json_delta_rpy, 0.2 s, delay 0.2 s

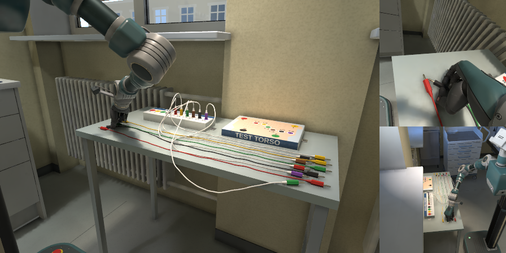R 389 -17 -3, -17 18 -97, 69 72 1, 1, tips 18 35 105, 18 58 107, 6 44 68, -10 41 61, -22 40 55. Base. Camera -287 -780 338, 82 47 -32, 49 -87 1

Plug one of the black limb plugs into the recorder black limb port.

{"arm": {"position": {"x": 0.6, "y": -4.9, "z": -0.7}, "grip": 0.00, "middle": {"middle_x": 0.0, "middle_y": -0.2, "middle_z": 1.4}}}
